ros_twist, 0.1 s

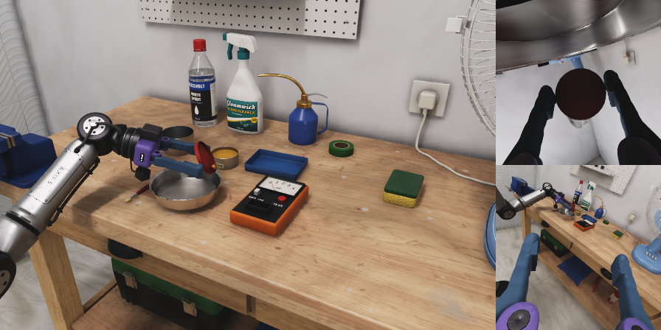R 426 -112 245, 13 98 -16, 99 -13 4, 100. L 475 576 90, 91 -33 -26, 34 94 0, 69. Camera 375 -173 477, 23 85 -47, 96 -27 -2

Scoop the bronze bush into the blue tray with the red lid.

right_twist: {linear: {x: 0.000, y: 0.000, z: 0.000}, angular: {x: 0.00, y: 0.00, z: 0.00}}
right_gripper: {position: 0.100}
left_twist: {linear: {x: -0.008, y: 0.005, z: 0.008}, angular: {x: 0.00, y: 0.00, z: 0.00}}
left_gripper: {position: 0.060}
